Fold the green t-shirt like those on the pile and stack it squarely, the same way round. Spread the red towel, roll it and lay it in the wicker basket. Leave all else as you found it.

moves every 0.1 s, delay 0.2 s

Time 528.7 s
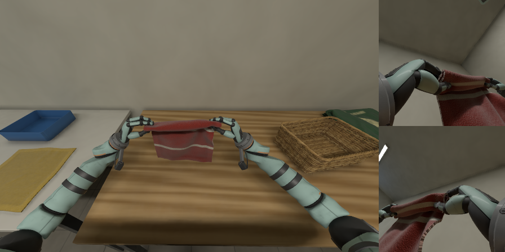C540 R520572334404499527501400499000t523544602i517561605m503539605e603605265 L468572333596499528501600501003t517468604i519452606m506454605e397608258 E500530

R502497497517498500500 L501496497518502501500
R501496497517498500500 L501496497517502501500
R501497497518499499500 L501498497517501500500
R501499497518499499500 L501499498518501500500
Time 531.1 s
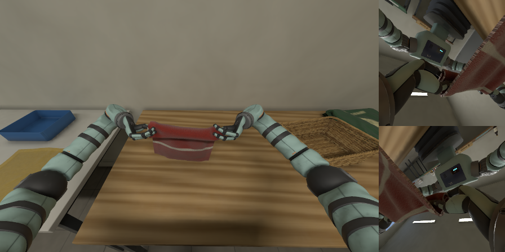C540 R523573330402481497501509400000t527547601i517560605m504533602e592584288 L470573330598482499500490599001t520468604i518452606m506456604e407586285 E500530

R501503499518499500500 L500502498518500500500
R501503499518499500500 L500503498518500500500
R501503499518500500500 L500503499518500500500
R500503498518500500500 L500503499518500500500
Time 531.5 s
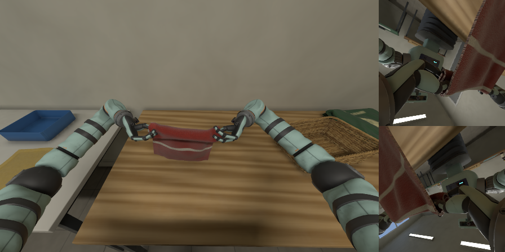C540 R523575330402483492502536407000t527548600i517560604m504533602e594580289 L471575330598484494500463593001t521467604i518452606m506456604e405582285 E500530

R501503498518500500500 L500503499518500500500
R501504499518500500500 L500503499518500500500
R501503499517500500500 L500503499518500500500
R501503499517499500500 L500503498518501500500
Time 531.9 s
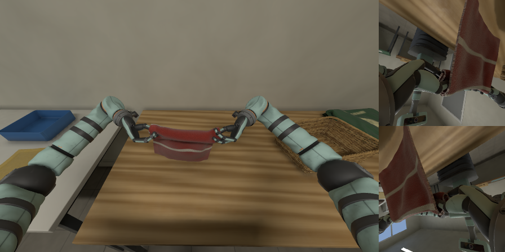C540 R523577330402485487501561421000t528549600i516560604m504532601e596578288 L471577330598486489500439579000t522467604i518452606m506457604e403580285 E500530

R501503499518499500500 L500504499518501500500e498502497
R500503498518500500500 L499503499518500500500
R500503498518500500500 L500503499518500500500
R501503499518500500500t490521486 L500503499518500500500
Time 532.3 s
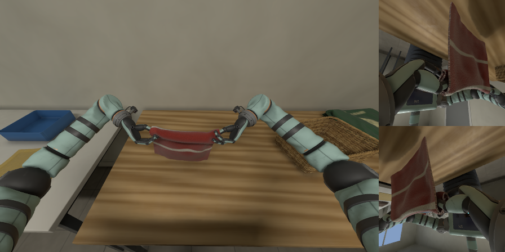C540 R523580330402488483501580440000t528549600i516560604m504531601e599577287 L471580330598489485500420560000t522467603i518452606m505457604e400580283 E500530

R501504499518500500500 L500503499518500500500
R501503499518500500500 L500503499517500500500
R501502499516499500500 L500502498515501500500t496469482
R501502499513499500500 L500501498514501500500
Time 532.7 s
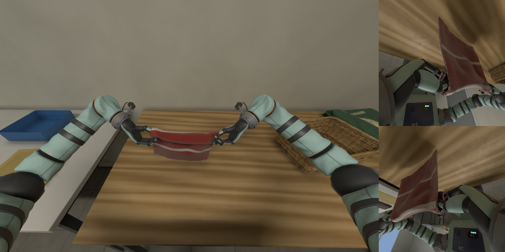C540 R523582330402493480501593464000t529550599i516559604m504531601e602578284 L471582330598494482500407535000t523466603i518452606m505457604e398581281 E500530

R501501499510500500500 L500501499510500500500
R500500498506500500500 L499500499506500500500
L499499499
R501499499
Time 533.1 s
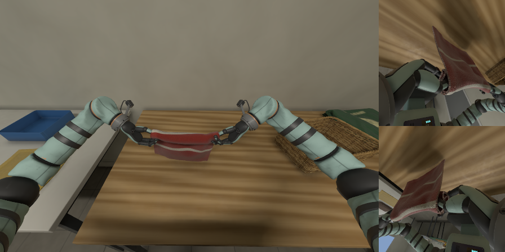C540 R524583330403497478501598482000t529550599i516559604m504531600e605578282 L471583330598497481501402518000t523466603i518452606m505458604e395582279 E500530

hold
hold
hold
hold
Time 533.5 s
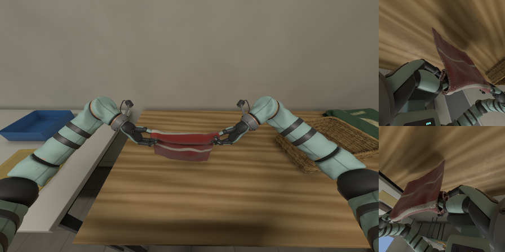C540 R524584330403497478501598482000t529550599i516559604m504531600e605578282 L471584330598497480501401517000t523466603i518452606m505458604e395582278 E500530

hold
R501499498503500500500 L500499498502500500500
R501500498505500500500 L500500497504500500500
R501501497509501500500 L499502497508500500500
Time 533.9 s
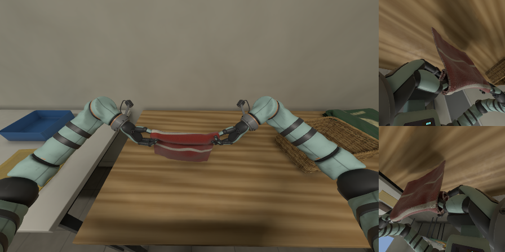C540 R524584330403497478501598483000t529550599i516559604m504531600e605578282 L471584330598497480501401517000t523466603i518452606m505458604e395582278 E500530

R500503496513500500500 L499503496512501500500
R500504495515499500500e505508492 L499504494515501500500
R501505494517500500500m500497498e506510490 L500505494517501500500
R501505494518500500500e507509489 L500505495518501500500i498526486
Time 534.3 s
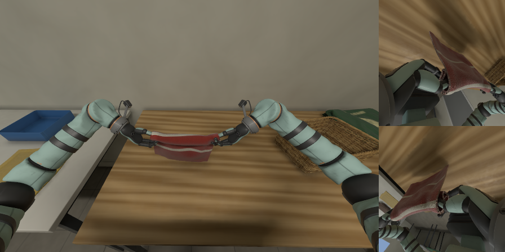C540 R524585329403500477500600498000t529551599i516559604m504530600e607580280 L471585329598500479501400502000t524466603i518452606m505458604e394583276 E500530

R501506494518499499500 L500506494518501500500
R500506494518499499500 L499506494518501500500
R500506495518499500500 L499506494518501500500e496512488
R501507499518499500500 L500507498518501501500m499507496e499512490
